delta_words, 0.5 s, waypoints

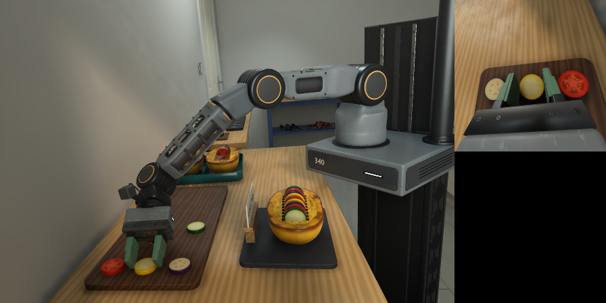R -201 366 582, -5 54 -84, -100 1 6, 44. Base. Camera 1253, -3 27 96, 100 10 0

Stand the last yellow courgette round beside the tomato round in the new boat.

R right 16 up 53 away 56 tipaway 14 tipright 1 close 1 B500500500
